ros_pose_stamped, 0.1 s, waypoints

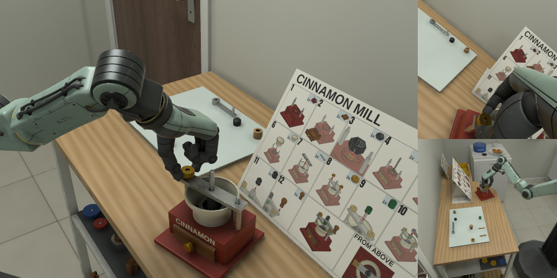R 469 -545 147, 0 0 -100, 99 -10 0, 10, tips 20 37 149, 21 77 150, 8 54 83, -14 50 75. Base. Camera 46 -1087 668, 55 63 -55, 75 -66 0
pose: {position: {x: 0.4685, y: -0.5446, z: 0.1469}, orientation: {x: 0.743, y: 0.670, z: 0.000, w: 0.002}}
gripper: {position: 0.0098}
thumb: {thumb_x: 0.0198, thumb_y: 0.0366, thumb_z: 0.1486}
index: {index_x: 0.0214, index_y: 0.0770, index_z: 0.1501}
middle: {middle_x: 0.0083, middle_y: 0.0541, middle_z: 0.0833}
ring: {ring_x: -0.0136, ring_y: 0.0500, ring_z: 0.0749}
base: {forward: 0.0000, left: 0.0000, turn_left: 0.000}

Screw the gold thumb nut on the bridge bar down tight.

pose: {position: {x: 0.4683, y: -0.5439, z: 0.1472}, orientation: {x: 0.743, y: 0.669, z: 0.000, w: 0.001}}
gripper: {position: 0.0000}
thumb: {thumb_x: 0.0224, thumb_y: 0.0417, thumb_z: 0.1468}
index: {index_x: 0.0212, index_y: 0.0723, index_z: 0.1486}
middle: {middle_x: 0.0083, middle_y: 0.0541, middle_z: 0.0826}
ring: {ring_x: -0.0136, ring_y: 0.0501, ring_z: 0.0745}
base: {forward: -0.0002, left: 0.0000, turn_left: 0.000}
